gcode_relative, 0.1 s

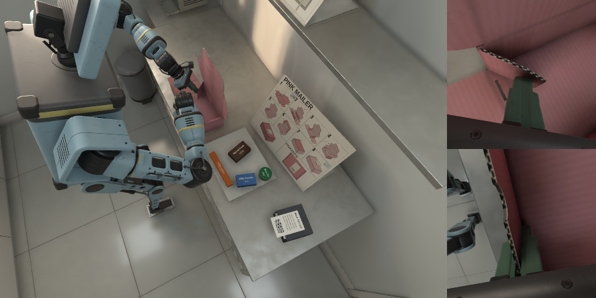R 362 -21 25, 0 14 -99, 100 -1 -1, 3. L 472 123 56, 47 -37 -80, -63 -78 0, 0. Base. Camera 235 -677 1071, 19 39 -90, 90 -44 0

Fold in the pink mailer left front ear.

T1 G91 G1 X0.0 Y0.0 Z0.0 A0.0 B0.0 C0.0 S0.0
T2 G91 G1 X-3.1 Y17.1 Z0.2 A-0.2 B-0.3 C-4.4 S0.0
